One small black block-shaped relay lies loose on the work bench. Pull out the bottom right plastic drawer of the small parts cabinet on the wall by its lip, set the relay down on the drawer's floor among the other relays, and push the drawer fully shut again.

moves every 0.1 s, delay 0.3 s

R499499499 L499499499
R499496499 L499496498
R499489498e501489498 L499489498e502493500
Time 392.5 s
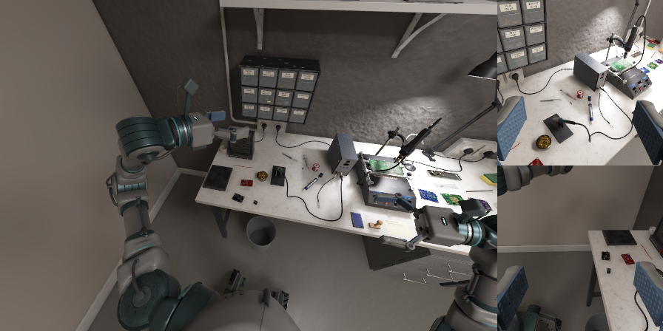C549 R579602295408526531529490595096e629652232 L489566346577526558561492421096e400614330

R499481498e501480496 L499481498e501485499
R499475497e500475497 L499474497e502480499
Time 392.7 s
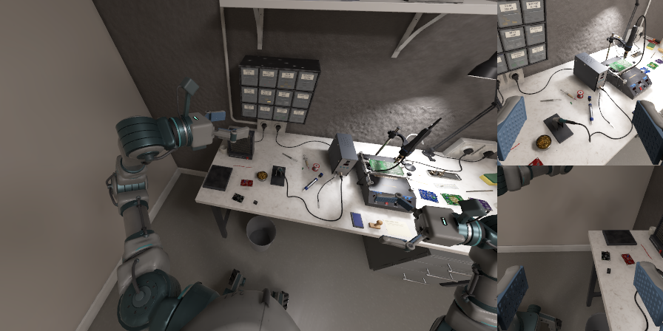C549 R579602295408526530529490595096e629652232 L489566346577526558561492421096e400614330

R499473498e500474499 L499473497e503479500
R500475499e500474499 L499475499e502479499
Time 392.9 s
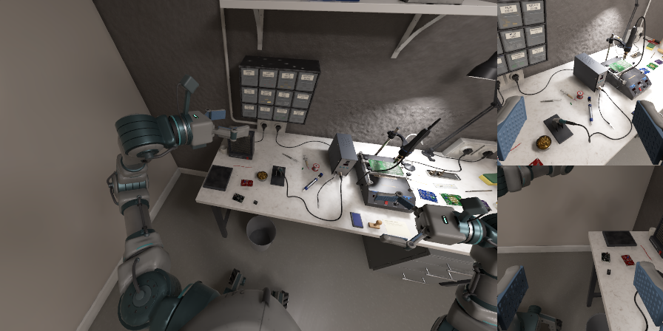C549 R579601295408526530529490595096e630651232 L489566346577526558561492421096e401614330

R500477500e500477499 L499478500e501481499
R499479500e499479499 L500479500e501483499
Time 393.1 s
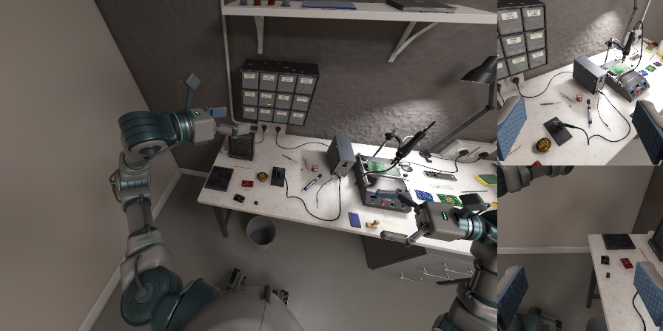C549 R580600297408526530529490595096e631651234 L490565349577525558561492421096e403615333

R499479499e499479499 L500479499e500482499
R499480499e499479498 L499479499e500482499
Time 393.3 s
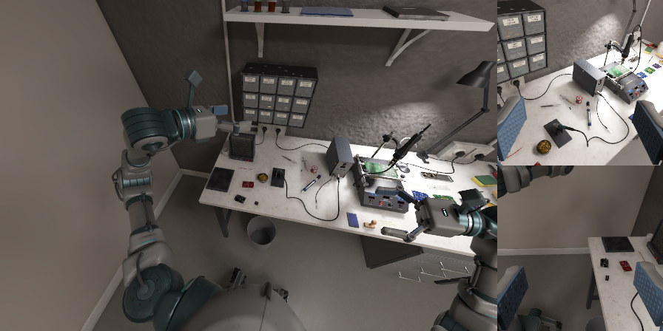C549 R581600299408526530529490595096e632650235 L491564351577526558561492421096e404614334

R499481499e499479497 L499481500e499483499
R500485500e499482496 L500485500e498486498
